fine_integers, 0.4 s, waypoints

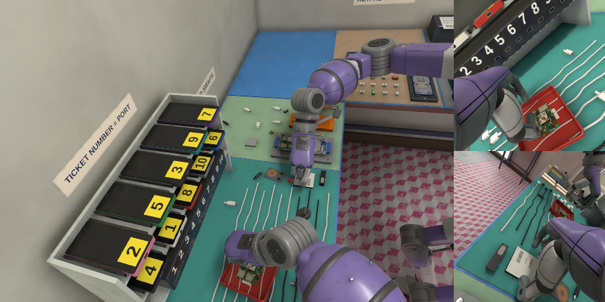R 512 -50 25, 0 0 -100, 6 100 0, 36, tips 15 12 113, 15 82 113, 7 44 74, -10 40 66. L 619 244 62, 0 0 -100, -98 22 0, 12, tips 18 -28 107, 18 -66 108, 6 -44 74, -10 -40 66. Base. Camera 500 504 719, 28 -64 -71, -96 -25 -15
51197,-4967,2543,898,31395,22,3633,1495,1163,11292,1544,8222,11326,655,4369,7389,-979,4030,6596,61931,24354,6246,-19601,24534,-1,1200,1764,-2775,10656,1786,-6578,10769,648,-4373,7442,-1029,-3987,6581,0,0,0

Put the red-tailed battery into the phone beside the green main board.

51204,-4950,-218,902,31391,29,3600,1479,1240,11304,1546,8239,11329,657,4371,7401,-977,4031,6607,61937,24349,6237,-19601,24535,1,1211,1762,-2726,10650,1787,-6581,10765,649,-4377,7456,-1027,-3987,6591,0,7,2
